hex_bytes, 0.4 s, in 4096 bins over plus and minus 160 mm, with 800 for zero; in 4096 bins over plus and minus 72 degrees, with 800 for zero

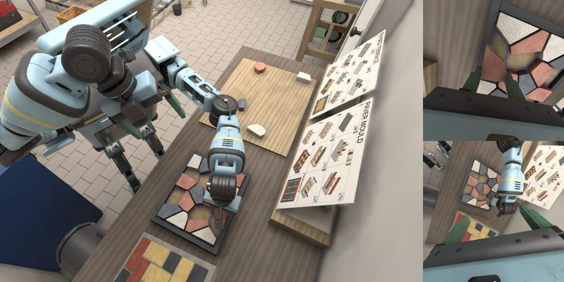R -129 431 342, 36 93 4, 90 -36 23, 110. L 24 826 265, -1 100 1, -93 -1 36, 50. Base. Camera 927, -1 83 56, 100 1 0

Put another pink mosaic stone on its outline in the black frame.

80080080080080080000092085781A80A80487EA21800800800
